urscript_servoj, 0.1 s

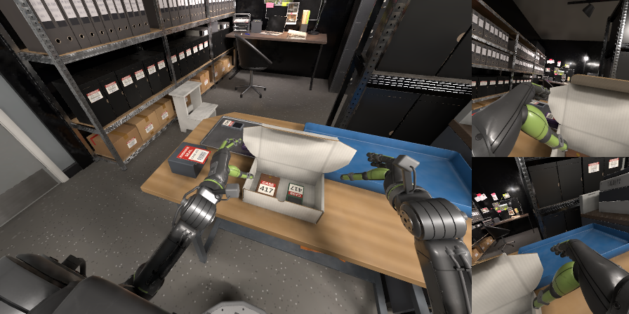R joints 22 28 -15 121 12 -66 82, 562 -184 170, 58 57 -58, 78 -60 19, 96, tips 15 -12 123, 21 106 124, 4 106 125, -13 107 122, -28 104 102. L joints -2 14 -17 134 -24 -45 77, 487 143 162, 79 -44 -43, -62 -56 -55, 96, tips 15 12 123, 21 -106 124, 4 -106 125, -12 -107 122, -28 -104 102. Torso joints 334. Base. Head 20 43. Camera 98 28 548, 69 25 -68, 34 -94 0
servoj([0.3809, 0.4814, -0.2586, 2.1185, 0.2120, -1.1525, 1.4236]) # right
rq_move(0) # right
set_thumb([0.015, -0.012, 0.123]) # right
set_index([0.021, 0.106, 0.124]) # right
set_middle([0.004, 0.106, 0.125]) # right
set_ring([-0.013, 0.107, 0.122]) # right
set_little([-0.028, 0.104, 0.102]) # right
servoj([-0.0389, 0.2455, -0.2957, 2.3318, -0.4181, -0.7781, 1.3371]) # left
rq_move(0) # left
set_thumb([0.015, 0.012, 0.123]) # left
set_index([0.021, -0.106, 0.124]) # left
set_middle([0.004, -0.106, 0.125]) # left
set_ring([-0.012, -0.107, 0.122]) # left
set_little([-0.028, -0.104, 0.102]) # left
set_torso([0.334])
set_base([0.000, 0.000, 0.0000])
set_head([0.3507, 0.7513])

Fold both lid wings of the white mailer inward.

servoj([0.3660, 0.4134, -0.2554, 2.1116, 0.1272, -1.1613, 1.4863]) # right
servoj([0.0360, 0.2339, -0.2378, 2.3076, -0.2779, -0.8996, 1.3707]) # left
set_index([0.021, -0.106, 0.125]) # left
set_middle([0.005, -0.106, 0.125]) # left
set_ring([-0.012, -0.106, 0.122]) # left
set_little([-0.028, -0.105, 0.103]) # left
set_base([0.000, 0.000, -0.0003])
set_head([0.3494, 0.7512])
